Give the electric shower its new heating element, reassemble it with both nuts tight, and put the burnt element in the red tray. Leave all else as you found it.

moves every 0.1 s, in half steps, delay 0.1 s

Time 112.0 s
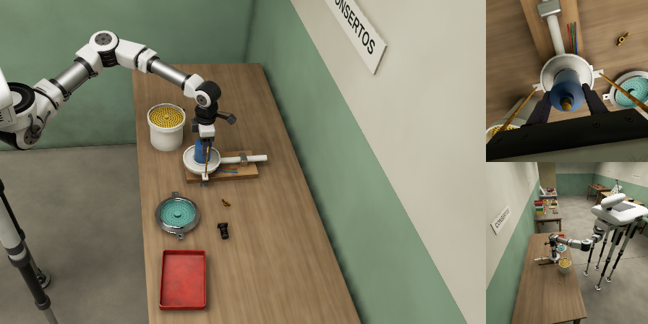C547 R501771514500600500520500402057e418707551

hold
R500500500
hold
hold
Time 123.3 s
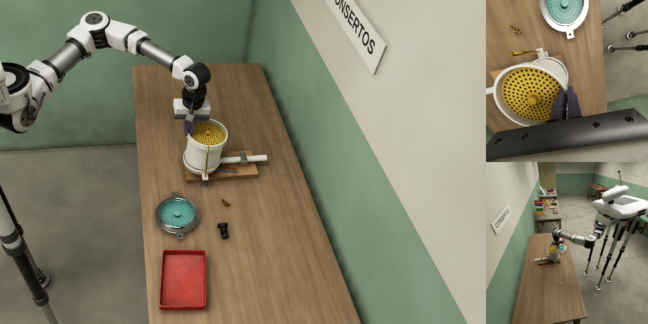C547 R487754512494600499402494479005e412693556

R494506498501500493500
R494506500501500493500
R494506500501500493500
R493508499502500494500
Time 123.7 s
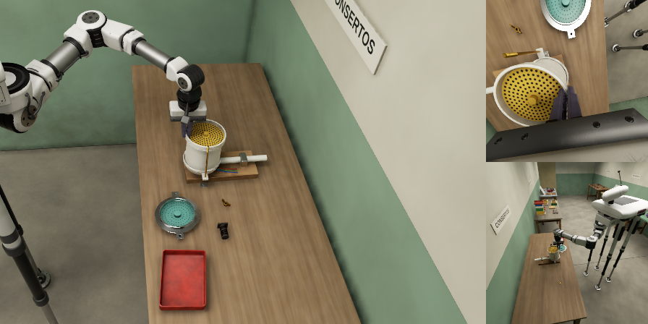C547 R486755512498600500402498479005e409694557

R494508498502500494500
R496504499
R496502499
hold
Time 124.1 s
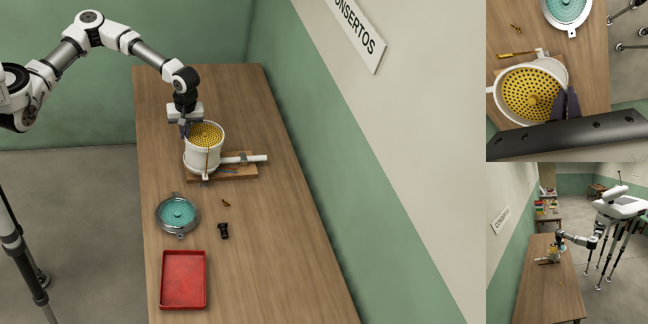C547 R485757511502600501402502479005e407694558

hold
hold
R500502500499500502515
hold
hold
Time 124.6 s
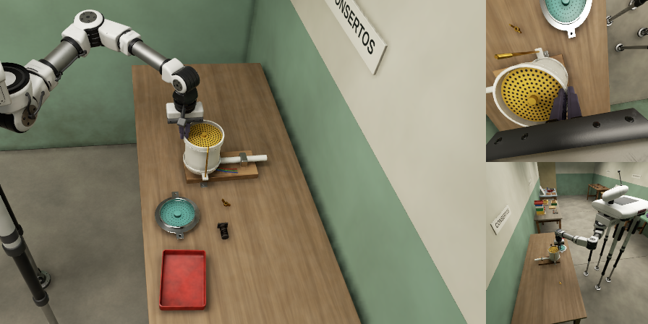C547 R485757511501600500402501479005e407694558

hold
hold
hold
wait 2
R500478500
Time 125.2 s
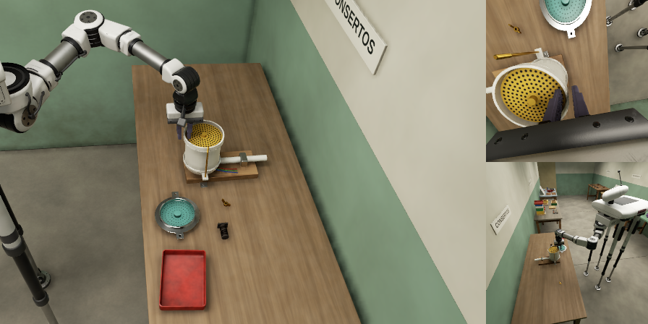C547 R485757511501600500402501479020e407694558

R500456497500498500524
R501450483501492498500
R501460464500484500500
R501478446500470500500
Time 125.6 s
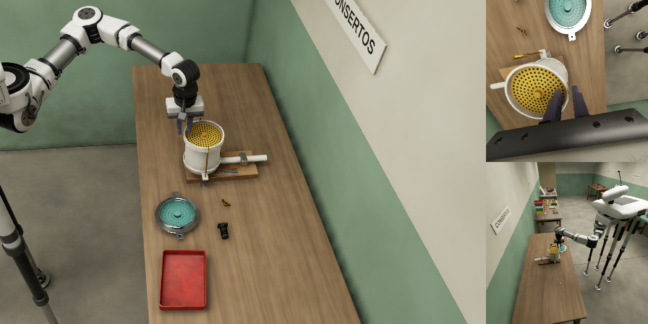C547 R485749509502600500403502475020e407691557

R498498433500458500500
R498512428500450500500
R499520429500448500500
R501524430500448500500
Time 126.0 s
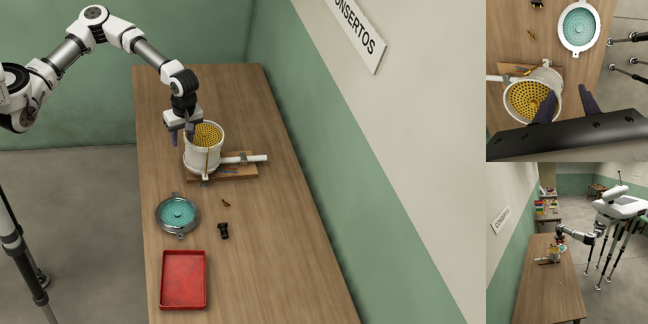C547 R485749495501600501416501446044e414687553

R501528430500446500500
R500532432498446499500
R500536435498448499500
R499540439498448499500
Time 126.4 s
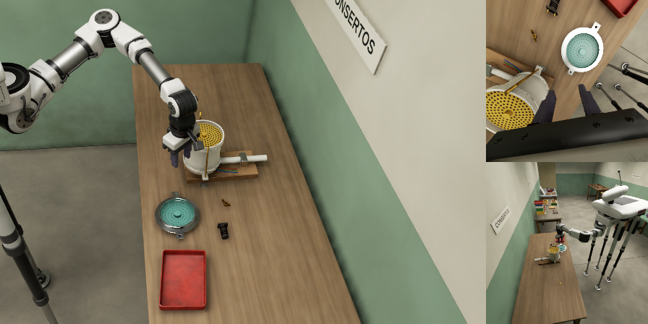C547 R485756478500600501446501416044e425685545

R501546443498446499500
R501554449500446500500
R499558455500446500500
R500562463498448499500
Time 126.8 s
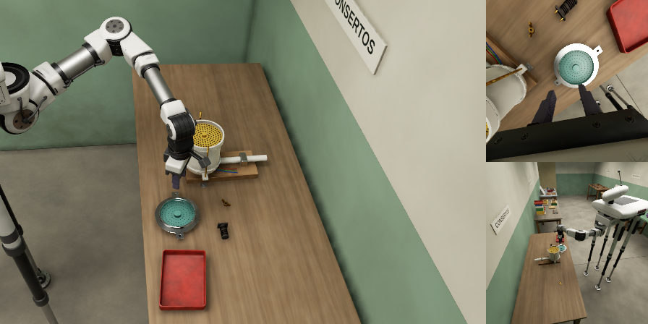C547 R485766468500600501478501402044e431687539

R500568469498448499500
R501578477498454499500
R500582484500462500500
R498568493500478500500
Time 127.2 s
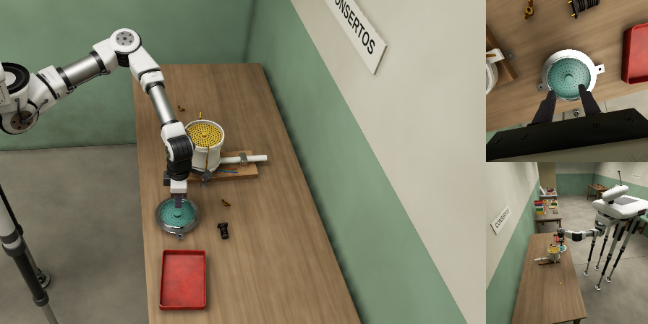C547 R485784462500600500517500401044e439695534

R498548499
R500524500
hold
hold
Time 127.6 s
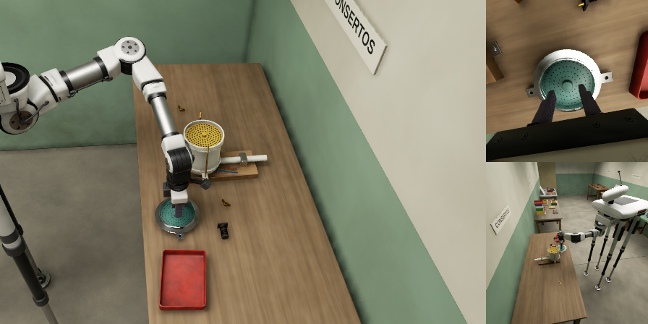C547 R485790461500600500520500402044e441698533

hold
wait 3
R502516501500498500500
R503532500
R501536498
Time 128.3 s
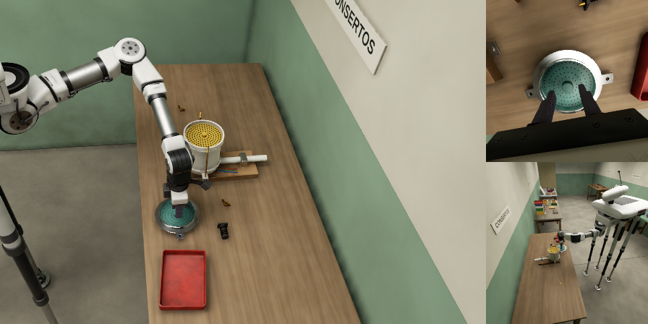C547 R485792462500600500521500402044e441699533

R500528500
R498516499
hold
R500500500
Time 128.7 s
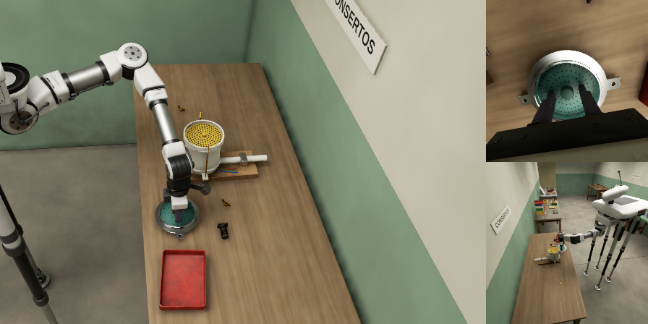C547 R485797461500600500521500402044e442702532

R502500501500500500460
R500500500500500500460
R500500500500500500460
hold
R500500500500500500467
hold
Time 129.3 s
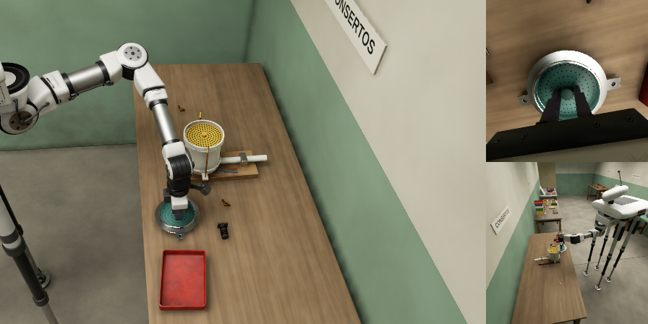C547 R485797461500600500521500402023e442702532

hold
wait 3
R500482500
R500464500
R500444503
